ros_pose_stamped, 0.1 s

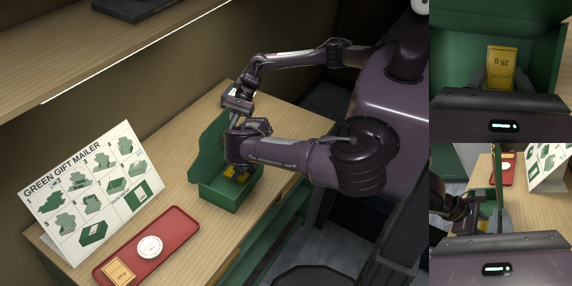R 548 -129 188, 0 86 -51, 100 0 0, 5. L 478 -82 26, 36 0 -93, -2 -100 0, 57. Base. Camera 64 793 1076, 37 -63 -68, -87 -50 -1
right_pose: {position: {x: 0.5483, y: -0.1290, z: 0.1881}, orientation: {x: -0.615, y: -0.615, z: -0.349, w: 0.349}}
right_gripper: {position: 0.0054}
left_pose: {position: {x: 0.4783, y: -0.0824, z: 0.0257}, orientation: {x: 0.983, y: -0.010, z: 0.183, w: 0.001}}
left_gripper: {position: 0.0571}
base: {forward: 0.0000, left: 0.0000, turn_left: 0.000}

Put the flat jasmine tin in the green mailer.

right_pose: {position: {x: 0.5479, y: -0.1299, z: 0.1882}, orientation: {x: -0.615, y: -0.615, z: -0.349, w: 0.349}}
right_gripper: {position: 0.0000}
left_pose: {position: {x: 0.4779, y: -0.0817, z: 0.0199}, orientation: {x: 0.983, y: -0.010, z: 0.184, w: 0.002}}
left_gripper: {position: 0.0731}
base: {forward: 0.0001, left: 0.0000, turn_left: 0.000}
